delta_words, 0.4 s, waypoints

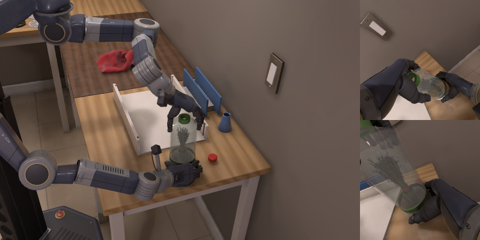R 40 900 930, -2 49 87, 100 0 3, 90, tips 15 -4 125, 20 103 125, 4 101 125, -13 98 122, -27 96 107. L 41 737 932, 0 100 1, -98 0 -20, 80, tips 16 -2 125, 21 -95 125, 4 -98 125, -12 -95 122, -28 -92 108. Base. Camera 939, 2 61 80, 100 -4 0

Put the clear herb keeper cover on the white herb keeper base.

R right 0 tipaway 0 close 15t502554494i500476504m500479499r500493501l499501500 L down 4 close 15t502448489i499530498m501517499r501509501l500499500 B500500500
